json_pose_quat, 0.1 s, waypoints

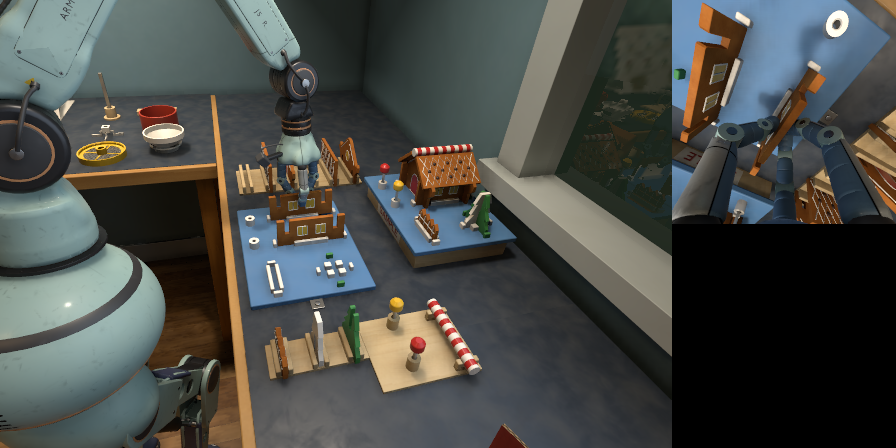R 246 -343 61, -7 -7 -100, 92 37 -9, 4, tips 0 -14 147, 6 5 145, -6 5 145. Base. Camera -493 -479 532, 81 6 -58, 11 -99 5
{"arm": {"position": [0.246, -0.343, 0.061], "rotation": [0.009, -0.558, -0.829, 0.046], "gripper": 0.004, "thumb": [0.000, -0.014, 0.147], "index": [0.006, 0.005, 0.145], "middle": [-0.006, 0.005, 0.145]}, "base": [0.000, 0.000, 0.000]}

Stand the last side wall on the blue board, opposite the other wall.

{"arm": {"position": [0.247, -0.345, 0.059], "rotation": [0.017, -0.558, -0.829, 0.041], "gripper": 0.000, "thumb": [0.000, 0.000, 0.140], "index": [-0.007, -0.005, 0.136], "middle": [0.007, -0.004, 0.136]}}
